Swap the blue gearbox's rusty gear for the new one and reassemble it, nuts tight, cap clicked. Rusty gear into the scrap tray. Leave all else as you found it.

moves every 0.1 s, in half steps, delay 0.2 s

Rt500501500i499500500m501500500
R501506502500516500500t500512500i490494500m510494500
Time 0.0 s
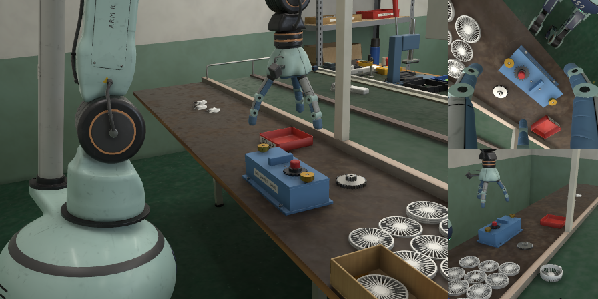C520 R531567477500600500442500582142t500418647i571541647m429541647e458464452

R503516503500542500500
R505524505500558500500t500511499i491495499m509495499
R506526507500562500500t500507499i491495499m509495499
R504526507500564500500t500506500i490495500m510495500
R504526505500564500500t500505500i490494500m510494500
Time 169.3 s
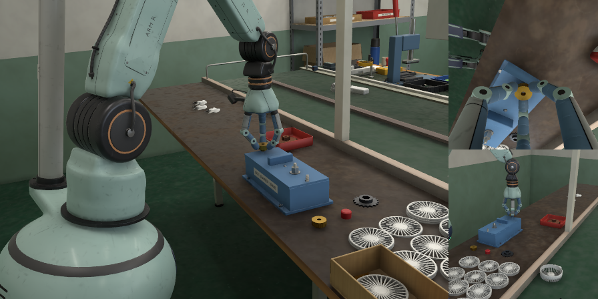C520 R519597521500600500598500519022t500481646i516509646m483510646e477474473

R501504498500620500500
R501504498500620500500
R501504498500618500500
R499504498500620500500
R499504498500620500500t500511496i486495494m514491493
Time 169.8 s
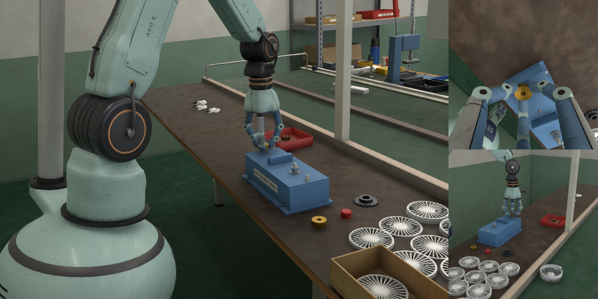C520 R519597521500600500561500421022t500481646i516509646m483510646e477475473

R499504498500618500500t500504499i495498498m505497498
R499504498500604500500t500499500i501500500m499500500
R498504499498522501500t500497500i503502500m497501500
R498504499498434501500t500496500m497501500
R500504500500390500500i502502500
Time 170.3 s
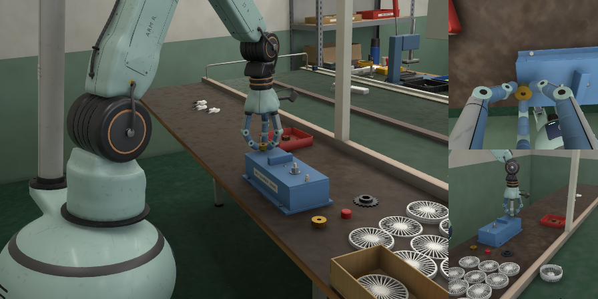C520 R520597520500600501469501405025t500480646i518509646m482511646e477474473

R500500500500382500500t500499499m499501500
R500500500500384500500t500499500i502501500
R500500500500384500500t500498500m499501500
R500500500500384500500
R500498500500382500500i501501501
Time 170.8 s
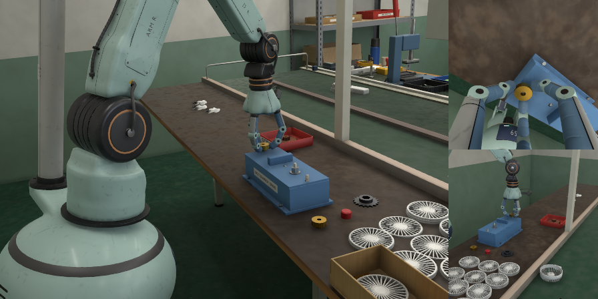C520 R519597520500600500564500423031t500476646i520512646m479512646e477475473

R500498500500382500500
R500500500500380500500
R500500500500382500500
R500500500500382500500
R500500500500382500500
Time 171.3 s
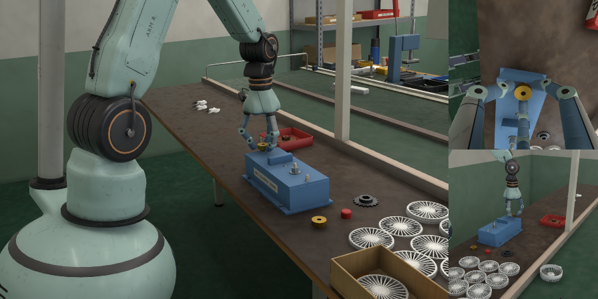C520 R519597520500600500594500533034t500475646i522513647m478513646e477474473

R500498500500382500500
R500498500500384500500
R500500500498382501500
R500500500498382501500
R500500500500382500500
